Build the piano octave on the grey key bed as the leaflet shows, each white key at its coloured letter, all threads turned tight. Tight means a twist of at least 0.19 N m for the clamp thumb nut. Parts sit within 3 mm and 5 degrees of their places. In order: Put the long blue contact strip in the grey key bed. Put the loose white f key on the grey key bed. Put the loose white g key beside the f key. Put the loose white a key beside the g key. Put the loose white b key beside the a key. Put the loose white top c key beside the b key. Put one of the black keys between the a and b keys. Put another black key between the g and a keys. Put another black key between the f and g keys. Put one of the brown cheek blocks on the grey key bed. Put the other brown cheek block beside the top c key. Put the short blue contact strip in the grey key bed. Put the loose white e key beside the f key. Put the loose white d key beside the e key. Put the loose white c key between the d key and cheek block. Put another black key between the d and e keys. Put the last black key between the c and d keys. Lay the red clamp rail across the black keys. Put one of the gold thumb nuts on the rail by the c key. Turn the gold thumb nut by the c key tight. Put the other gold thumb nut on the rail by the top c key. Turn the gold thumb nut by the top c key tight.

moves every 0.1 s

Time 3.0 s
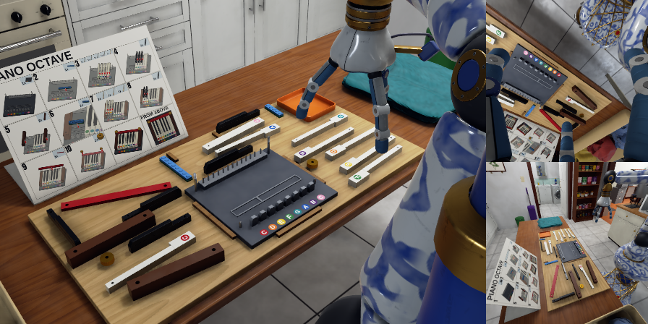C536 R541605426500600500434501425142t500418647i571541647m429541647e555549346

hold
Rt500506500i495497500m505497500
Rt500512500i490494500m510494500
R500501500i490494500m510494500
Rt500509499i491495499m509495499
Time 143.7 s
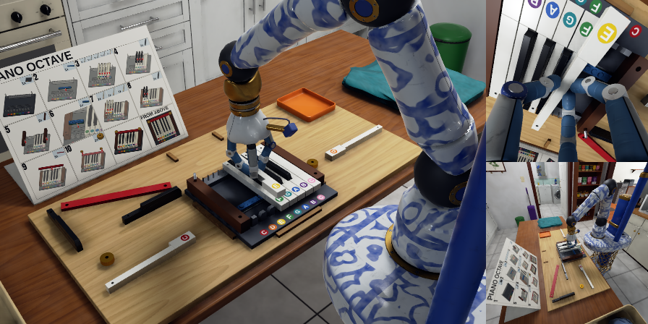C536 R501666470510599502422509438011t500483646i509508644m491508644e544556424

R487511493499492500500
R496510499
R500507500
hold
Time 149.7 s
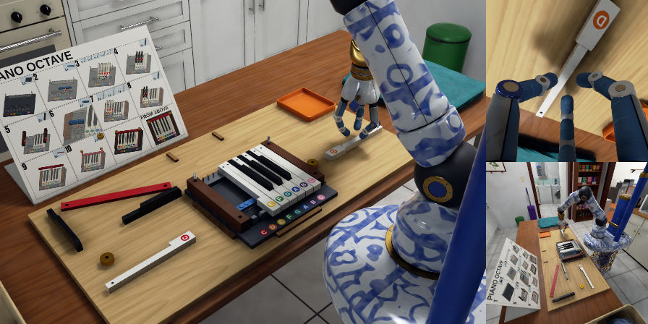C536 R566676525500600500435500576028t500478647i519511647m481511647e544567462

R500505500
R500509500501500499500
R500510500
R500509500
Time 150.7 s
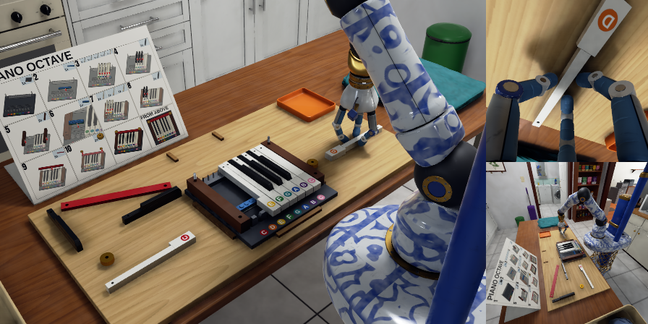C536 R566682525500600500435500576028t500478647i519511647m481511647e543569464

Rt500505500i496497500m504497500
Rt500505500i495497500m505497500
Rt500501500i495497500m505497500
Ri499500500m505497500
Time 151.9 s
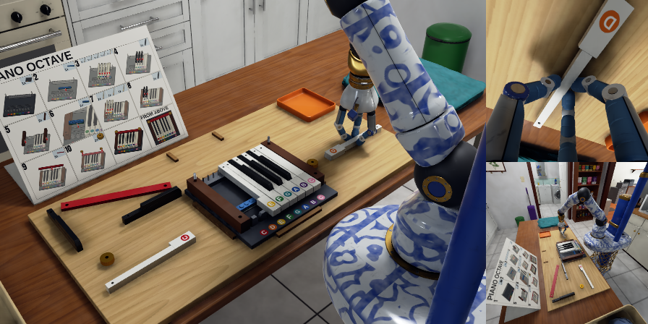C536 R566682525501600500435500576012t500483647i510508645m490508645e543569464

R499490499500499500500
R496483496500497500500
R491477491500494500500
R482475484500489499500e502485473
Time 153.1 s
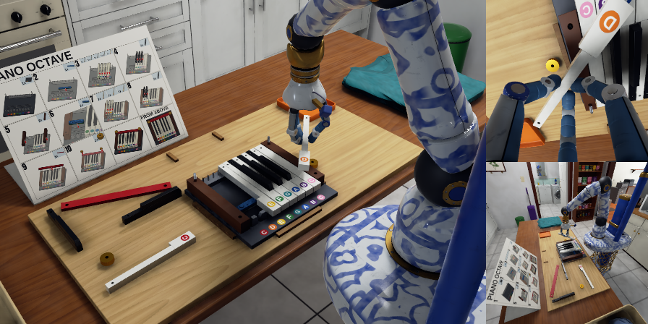C536 R528662494504600502400504505012t500483647i509508645m490508645e551553431

R454499461499471498500e495501484
R455500461499471499500e493502486
R456502463498472499500e489504488
R459505465498474499500e486507490
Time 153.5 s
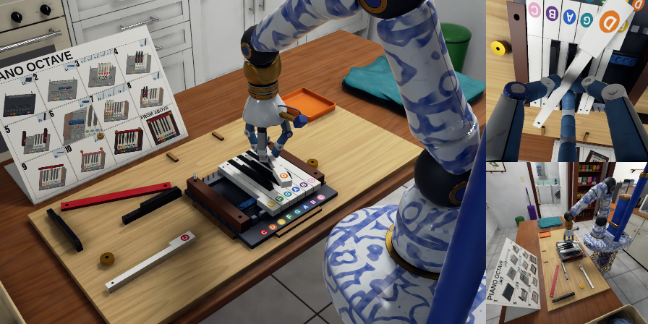C536 R507662478506600503408507462012t500483647i509508645m491508645e547554425

R463508469498477499500
R472512476499482500500
R480515483499487500500
R489514490499493500500
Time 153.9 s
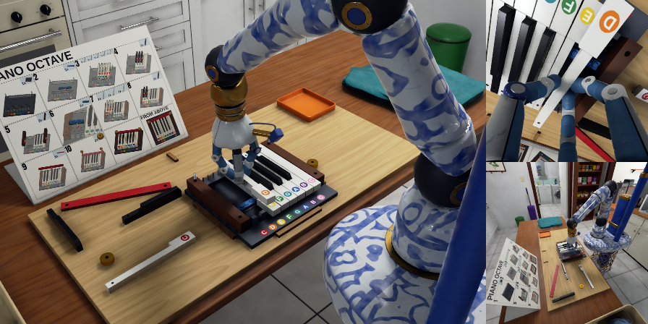C536 R494667467508600503423508437012t500483647i509508645m491508645e540558422

R495510496499497501500
R499505500
hold
R500500500
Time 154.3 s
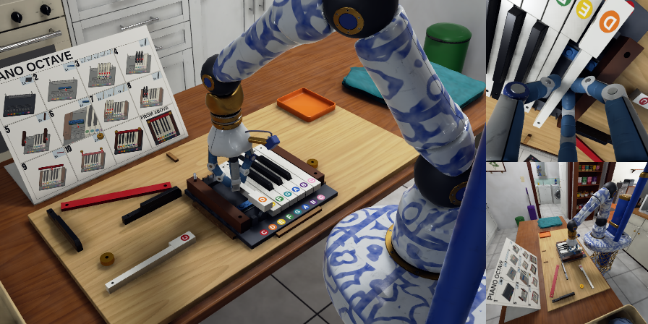C536 R493670466507600502425507435012t500483647i509508645m491508645e539559422

hold
R500500500
R500501500502500498500
R499503500503500497500
R499504500
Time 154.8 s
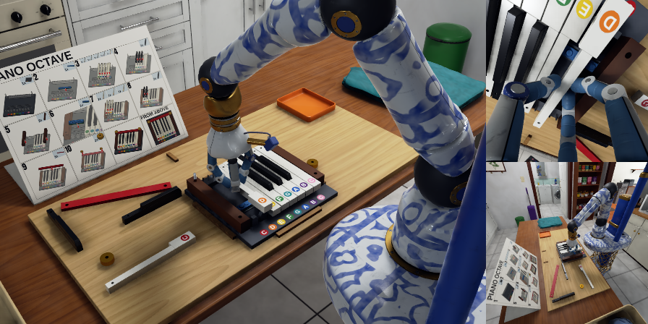C536 R492671466509600504425509435012t500483647i509508645m491508645e537560421

R500504500501500499500
R500503500
Ri496494497m504494497
hold
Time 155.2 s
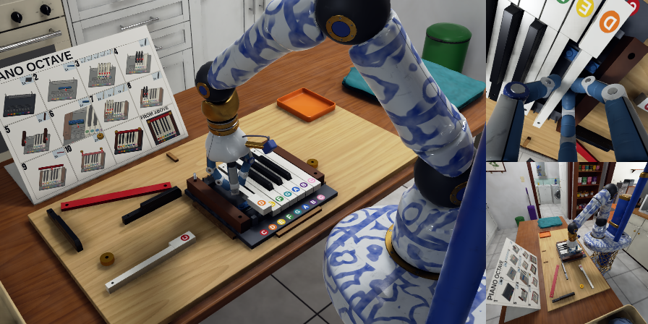C536 R492672466510599505425511435012t500483647i509508645m491508645e536561421

R501500499
R501501499
R502501501
R501502501
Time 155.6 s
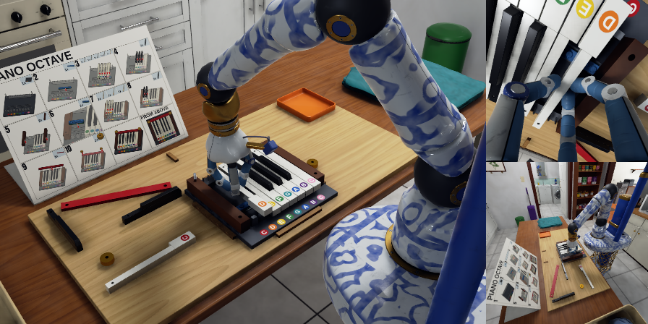C536 R492673466510599505425511435012t500483647i509508645m490508645e536561421

R499503500
R499503500
R500503500
R500504500
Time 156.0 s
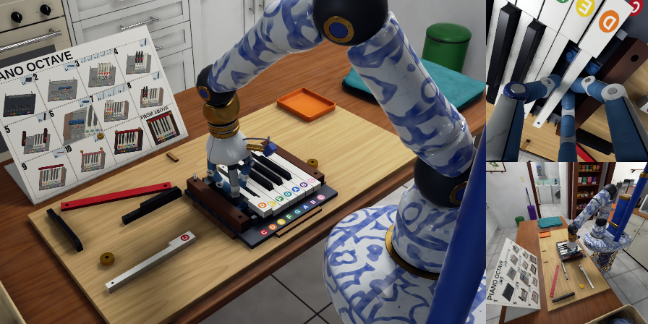C536 R492674466510599505425511435012t500483647i509508645m491508645e535561421

R500504500
hold
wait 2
Rt500507497i497496498m503496498
Rt500503498i501498500m499499500
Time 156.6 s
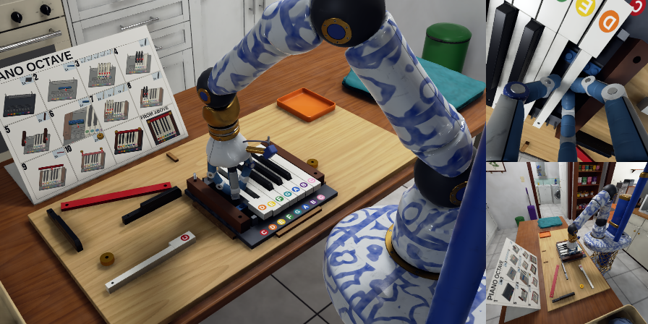C536 R492675466510599505425511435012t500483647i509508645m490508645e534562421

Rt500498499i507502501m493502501
Rt500496499i508503501m492503501
Ri509502501m491502501
hold
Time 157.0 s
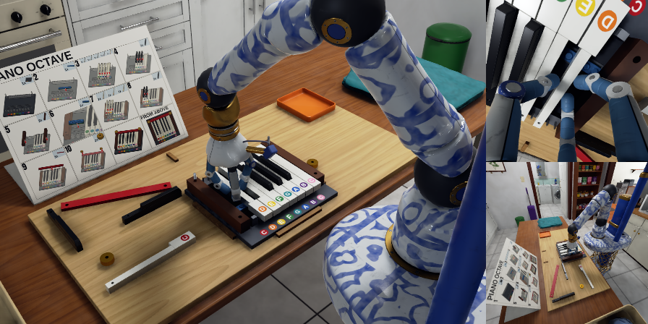C536 R492675466510599505425511435023t500480646i516510646m484510646e534562421

Rt500498500i502501501m498500501
Rt500498500
Rt500497500i499500500
R500499500t500497501m501500500
hold
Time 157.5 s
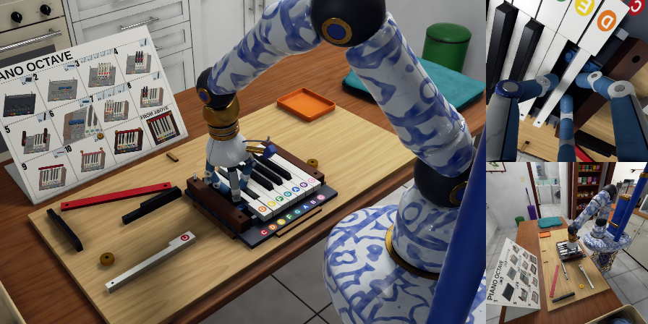C536 R492675466510599505425511435026t500479646i518511647m482510647e535562421

R500499500
R500499500
R500499500
Rt500499501
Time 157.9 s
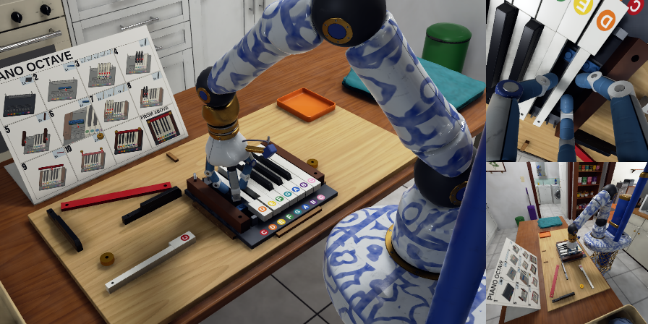C536 R492675466510599505425511435027t500478646i518511647m482510647e535562421

hold
hold
R499494499500498500500
R497488496499496500500t500500501
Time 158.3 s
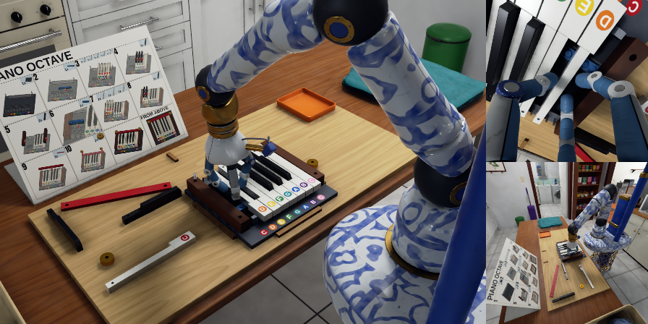C536 R492673466510599505426511433027t500478647i518511647m482510647e535561421

R492485489498490500500t500501500
R486485481498482500500t500500499i501500500m499501500e507496494
R479488472497472501500e504498493
R473491465496465501500
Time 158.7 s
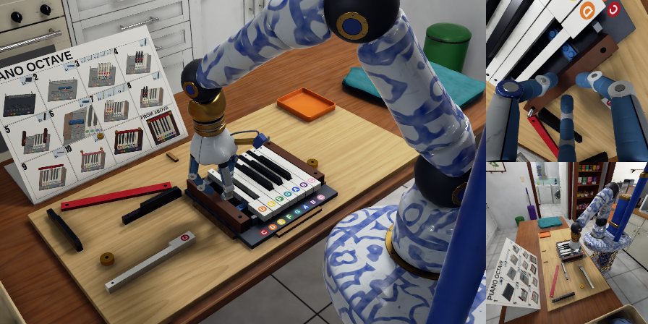C536 R486668458508600504446508416027t500478647i518511647m481511647e538560419

R468494460496460501500
R466497456496456501500
R465500455496455502500
R466504456496456502500e486510494
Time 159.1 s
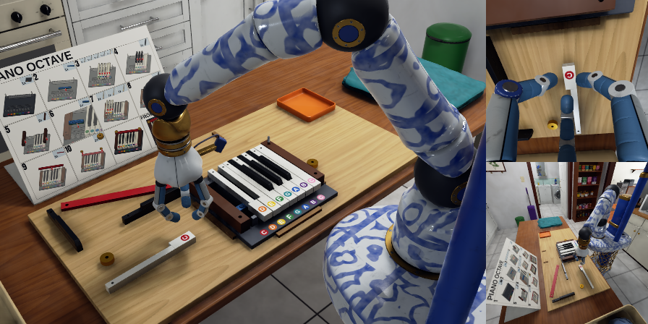C536 R468666437504600502516502401028t500478646i519511647m481511647e535562418

R469507459496459502500e484512493
R472511463497464502500
R479515472498472502500
R485518480498480502500
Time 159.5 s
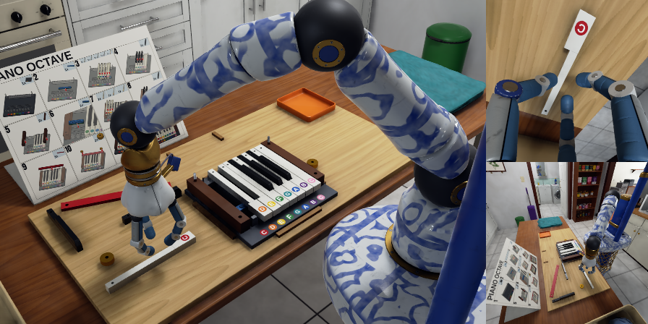C536 R458671424502600500559499419028t500478646i519511647m481511647e527568415

R491516489499489502500
R496512496
R500506499500499501500
hold
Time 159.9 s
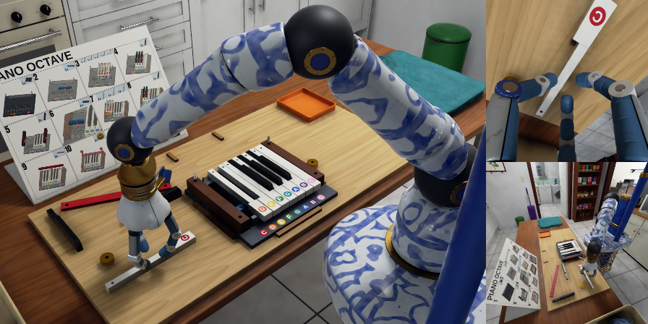C536 R455676421500600500567500426028t500478646i519511647m481511647e524570415

hold
R500500501
hold
R500500500
R500503500
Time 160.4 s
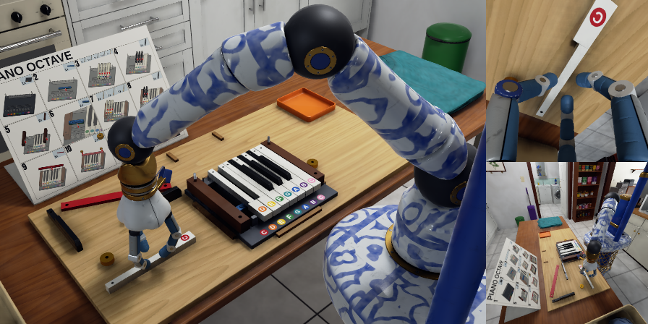C536 R455676421500600500567500426028t500478646i519511647m481511647e524570415

R500507500
R500510501
R500511500
R500508500
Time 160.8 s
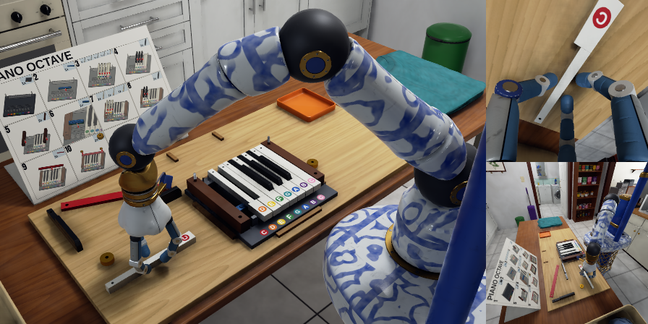C536 R455681421500600500567500426028t500478646i519511647m481511647e523572415

R500505500
R500503500
hold
hold
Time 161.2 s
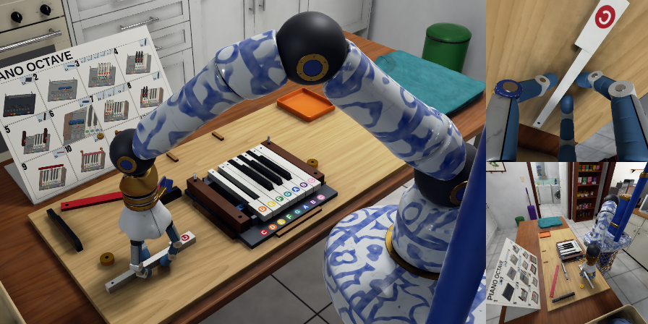C536 R455682421500600500567500426028t500478646i519511647m481511647e522573415

Rt500505500i496498500m505497500
Rt500510500
Rt500505500i495498500m505497500
Rt500499500i495497500m505497500
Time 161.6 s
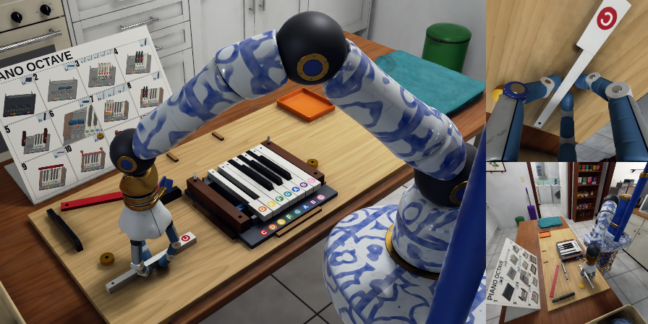C536 R455682421500600500567500426020t500483647i516510647m484510648e522573415

Rt500498499m501499499
Rt500504499i498498499m503498498
Rt500508497i495496496m506496496
Rt500510497i493495495m508495496
